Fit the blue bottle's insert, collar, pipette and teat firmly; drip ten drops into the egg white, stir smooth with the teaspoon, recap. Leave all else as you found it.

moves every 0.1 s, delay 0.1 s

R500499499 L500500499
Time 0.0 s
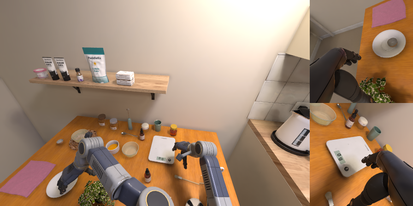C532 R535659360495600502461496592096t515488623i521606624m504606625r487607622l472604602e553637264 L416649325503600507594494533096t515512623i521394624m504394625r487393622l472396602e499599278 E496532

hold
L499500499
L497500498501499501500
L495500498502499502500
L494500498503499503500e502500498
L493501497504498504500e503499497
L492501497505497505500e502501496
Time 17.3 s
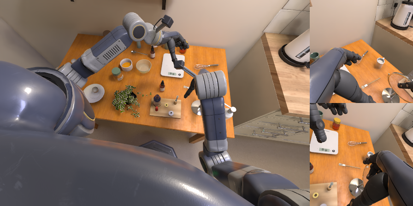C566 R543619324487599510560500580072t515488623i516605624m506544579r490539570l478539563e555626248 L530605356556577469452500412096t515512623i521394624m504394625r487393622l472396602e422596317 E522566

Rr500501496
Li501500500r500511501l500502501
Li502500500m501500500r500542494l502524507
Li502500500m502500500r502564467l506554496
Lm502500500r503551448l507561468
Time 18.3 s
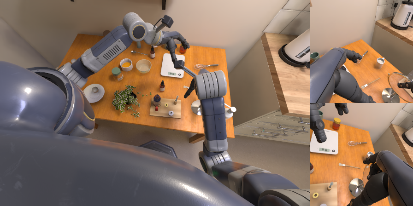C566 R543619324487599510560500580072t515488623i516605624m506544574r490540567l479539559e555626248 L530605356556577469452500412096t515512623i524395624m506394625r490461570l478461561e422596317 E522566

R493498490502507501500t500512501i500488501 L493512497499505499500t500489501i500513501m500512500
R486498485502510502500t500515501i500485501 L486524496497510498500t500492501i500505500m500511500
R482498481503514502500t500511500i500488500 L479535495495514496500t500495500i500502499m500505500
R480504481504516502500t500511500i500488500 L474543494494517495500t500496501i500502500
R480514485504516503500t500512500i500488500 L471548494494519495500t500487501i500508501m500505500r500500498l500499498
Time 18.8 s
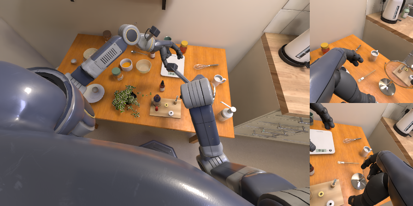C566 R535619317487597519576498565043t515506625i516585625m506544574r490540567l479539559e553626245 L521621354552571452435497424078t515500624i524407625m506406625r490460566l479461559e420604308 E522566

R483525492503516503500t500512500i500488500 L471550494495520495500t500495500i500502500m500503500r500500499l500499500
R485534498503515502500t500510500i500495500 L472550493495521494500t500490500i500504500m500506500r500500498l500499499e509505501
R487542503503513502500t500508500i500495500 L474548493495520495500t500506499i500497499m500498500r500500501l500500501
R489546507503512502500t500502499i500494499r500500499 L475545494495518496500i500497500
R491547509502510502500t501516496i502479495m500500497r500500497l500501498 L479536495496515496500
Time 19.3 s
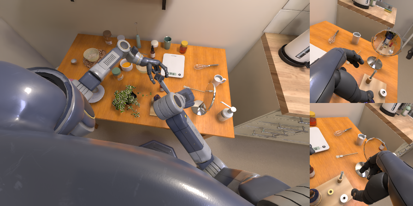C566 R528637316489596527590498544024t515520625i516574625m506544574r490540567l479539559e553628239 L506645350539560430413498451069t515494625i524410625m506410625r490460565l479460559e425608307 E522566

R492547510502509502500t500505499i500495499m500500499r500500499l500501500 L485525496497511497500
R493547510502509502500t501516497i501487497m500500498r500500498l500501499 L492514497499506499500
R493546511503509502500t499493502i498511503m500500502r500500501l500500501 L497505498
R494543510503508502500
R494538509502507501500
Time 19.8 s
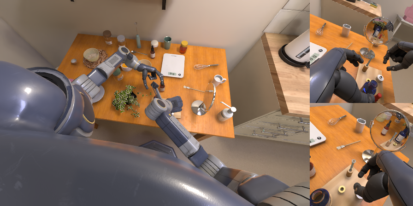C566 R523663323492594533596499527010t515529623i516565624m506544573r490540565l479540559e552628239 L500655348531556423407501463076t515498624i524408626m506408625r490460566l478461559e431607312 E522566

R496531507501505501500
R497522505501504501500
R499513503
hold
hold
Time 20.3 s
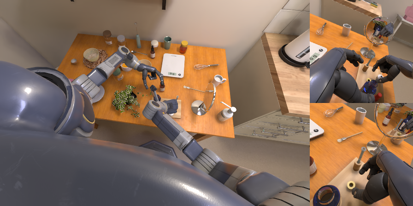C566 R521676327493593535598500520021t515522624i515572626m506544574r490540566l478539559e549626244 L500655348531556423407500463076t515498624i524408626m506408625r490460566l478461559e431607312 E522566

hold
R500500499 L501501498t500498500m500501500
R500506500 L502508495t500494500i500504500m500505500
R499512501 L504517490
R499516503500500501500 L506528484500501500500t500494500i500504500m500505500
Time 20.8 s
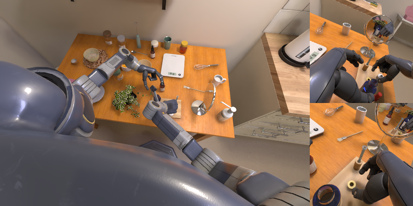C566 R521678327493593535598500520021t515522624i515572626m506544574r490540566l478539559e549626244 L500658347531556423407500463070t515495624i524410626m506411625r490460566l478461559e431607312 E522566

R499518504 L508535480t500496500i500504500m500505500e510508496
R499516503 L508532481i500504500
R499511501 L506524484t499500500i500499500m501500500
R499505500 L505518486t500493500i500502500m500503500r500500499
R500501500 L503513489t500499500i500502500m500501500r500501500
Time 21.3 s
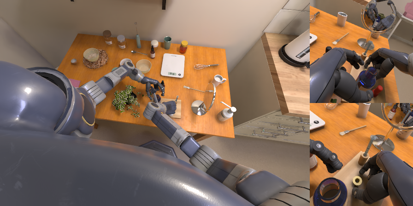C566 R520687329493593535598500520021t515522624i515572626m506544574r490540566l478539559e547626247 L504674338530556423407500464061t515491624i524414626m506415625r490460566l478461559e436612308 E522566

L502506494t500495500m500503500r500500499
Lt500503500m500499500r500500501
L501499499
Lt500503500m500499500
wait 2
Rt500506500i500494500 Lt500495500i500505500m500505500
hold
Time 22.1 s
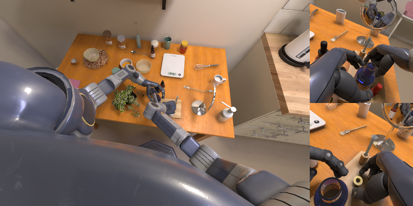C566 R520687329493593535598500520021t515522624i515572626m506544574r490540566l478539559e547625247 L505676336530556423407500464058t515490624i524416626m506417625r490460566l478461559e437613307 E522566

Rt500506500i500493500 Lt500495500i500505500m500505500
Rt500505500i500493500 Lt500496500i500505500m500505500
Rt500504500i500493500 Lt500496500i500505500m500505500
Rt500504500 Lt500496500i500505500m500505500
Rt501504499i501494498 Lt500501500i500506500m500505500
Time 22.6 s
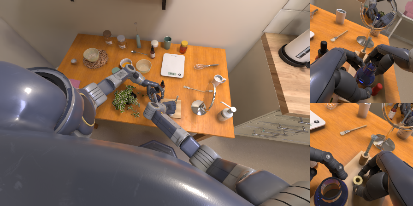C566 R520687329493593535598500520010t515529625i515563626m506544574r490540566l478539559e547625247 L505676336530556423407500464044t515484624i524424626m506424625r490460566l478461559e437613307 E522566

Rt501509497i502491496m500500497r500501498l501500498 Li500506500m500501500
Rt501514496i502487495r500500497 Lt500499500i500501500
Ri502488496m500500497l501500497 Lt501492499i500501499m500502499r500500499
Rt501505499i501495499m500500497r500500497 Lt501486498i499503499m500506498r500500497l500500498
Rt500495502i499507503m500500503r500500503l500500503 Lt501484497i499507498m500507498l501500497
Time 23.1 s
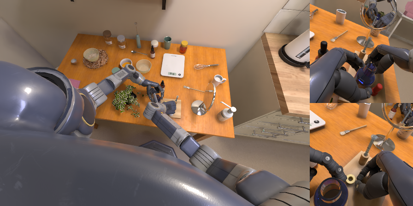C566 R520687329493593535598500520000t516539622i517551622m506544571r490540563l479539557e547625247 L505676336530556423407500464042t515484624i524428626m506427625r490460566l478461559e437613307 E522566

Rt499498502i499504503 Lm500507498r500500497
Rt499499502 Lt501485498i499508499m500508498r500500497l501499498
Rt500502501i500498501l500500501 Lr500500497l501499498
Rt500504500i500496500 Lr500500497l500500498
Lr500500497l500500498
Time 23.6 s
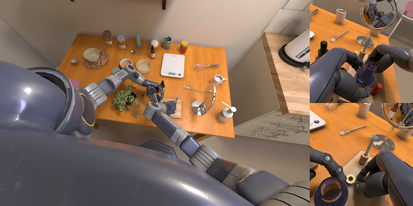C566 R520687329493593535598500520000t515538624i516555626m506544574r490540566l479539560e547625247 L505676336530556423407500464039t515482624i523429626m506428625r490460561l479460555e437613307 E522566

R500495499t500490500i499511500
R500488499t500482500i499520500 Lr500499497l500499498
R501484500499496499500t500484500i499517500
R501485502497490498500
R500487503495484498500 Lt501485497i500507498r500499499l500499499
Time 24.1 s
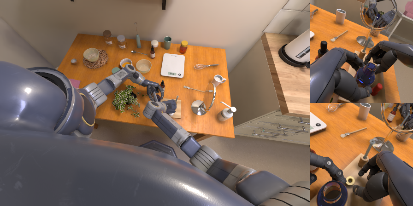C566 R520682330492594534598500522017t515525624i515569626m506544574r490540566l479539560e548626247 L505676336530556423407500464039t515482624i523429626m506428625r490459558l478459552e437613307 E522566

R500489505493480497500
R500491506493478496500
R500493506493478496500 Lr499499499l500500499
R500495504495482497500
R500496503497488498500
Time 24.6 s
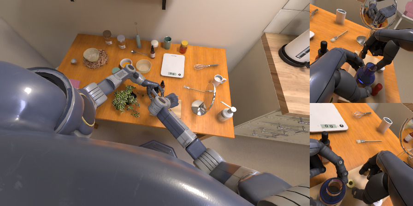C566 R520677332488598518583500556021t515522624i515571626m506544574r490540566l479539560e551627244 L505676336530556423407500464039t515482624i524429625m507428625r490458557l478458551e437613307 E522566

R500497501498493499500
R500498500499497499500
hold
hold
hold
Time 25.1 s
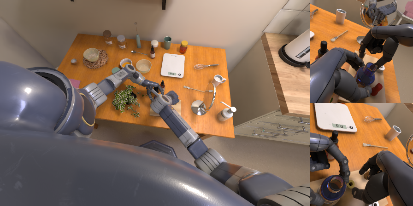C566 R520676333489599513575500566021t515522624i515571626m506544574r490540566l479539560e552627244 L505676336530556423407500464039t515482624i524429625m507428625r490458556l478458551e437613307 E522566

R500506499
R499512500500500501500
R499516501
R499518500
R499516500
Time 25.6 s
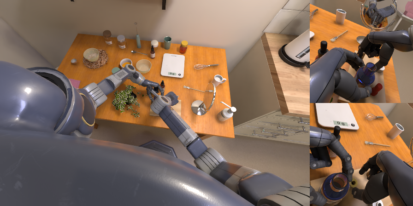C566 R519681334488598513575500566021t515522624i515571626m506544574r490540566l479539560e552626245 L505676336530556423407500464039t515482624i524429625m507428625r490458556l478458551e437613307 E522566

R499511500
R500505500
hold
hold
hold
